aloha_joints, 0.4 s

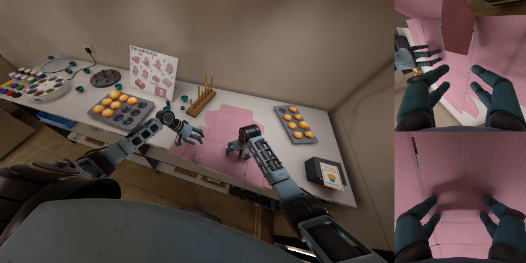R joints 30 7 -41 70 22 -87 -55, 497 -89 17, 6 0 -100, 2 100 0, 82, tips 18 -49 131, 19 49 131, -19 47 131, -19 -47 132. L joints 15 35 -28 93 71 -67 -70, 474 136 87, 16 -63 -76, 1 77 -64, 38, tips 18 27 131, 19 -27 132, -19 -28 132, -19 28 132. Torso joints 883. Base. Head 18 55. Camera 121 24 693, 54 18 -82, 31 -95 0
[0.257, 0.616, -0.483, 1.629, 1.244, -1.164, -1.225, 0.34, 0.018, 0.027, 0.131, 0.019, -0.027, 0.132, -0.019, -0.028, 0.132, -0.019, 0.028, 0.132, 0.520, 0.125, -0.711, 1.224, 0.381, -1.512, -0.951, 0.73, 0.018, -0.049, 0.131, 0.019, 0.049, 0.131, -0.019, 0.047, 0.131, -0.019, -0.047, 0.132, 0.883, 0.000, 0.000, 0.000, 0.315, 0.959]

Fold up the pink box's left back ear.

[0.411, 0.554, -0.516, 1.400, 1.231, -1.202, -1.317, 0.31, 0.018, 0.025, 0.131, 0.019, -0.026, 0.131, -0.019, -0.025, 0.131, -0.019, 0.025, 0.131, 0.515, 0.125, -0.715, 1.217, 0.375, -1.498, -0.949, 0.71, 0.019, -0.048, 0.131, 0.019, 0.048, 0.131, -0.019, 0.047, 0.131, -0.019, -0.047, 0.131, 0.883, 0.000, 0.000, 0.000, 0.315, 0.959]
